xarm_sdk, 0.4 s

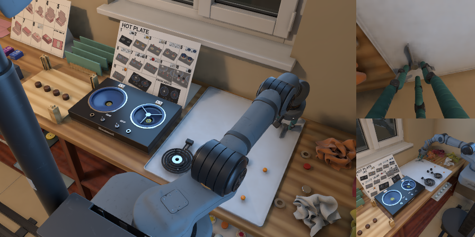R 821 -131 32, 42 1 -91, -45 87 -21, 41. Base. Camera -227 -198 982, 62 35 -70, 50 -87 1
arm.set_servo_cartesian([820.7, -130.9, 32.5, -167.2, 21.8, -147.7])
arm.set_gripper_position(269)
base.move(0.0, 0.0, 0.0)

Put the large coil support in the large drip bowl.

arm.set_servo_cartesian([822.6, -132.0, 28.6, -167.1, 21.9, -147.1])
arm.set_gripper_position(110)
base.move(0.0, 0.2, 0.0)
